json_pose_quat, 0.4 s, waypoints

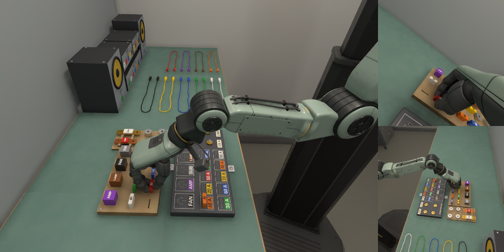R 404 -507 38, 2 -5 -100, 39 -92 5, 4, tips 19 44 149, 31 68 150, 8 68 151, -13 49 79. Base. Camera 692 -286 525, -72 -29 -63, -39 92 2
{"arm": {"position": [0.404, -0.507, 0.038], "rotation": [0.026, 0.980, 0.197, 0.007], "gripper": 0.004, "thumb": [0.019, 0.044, 0.149], "index": [0.031, 0.068, 0.150], "middle": [0.008, 0.068, 0.151], "ring": [-0.013, 0.049, 0.079]}, "base": [0.000, 0.000, 0.000]}

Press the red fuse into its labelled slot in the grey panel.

{"arm": {"position": [0.404, -0.506, 0.051], "gripper": 0.000, "thumb": [0.022, 0.067, 0.141], "index": [0.029, 0.057, 0.146], "middle": [0.007, 0.058, 0.145], "ring": [-0.013, 0.049, 0.074]}}
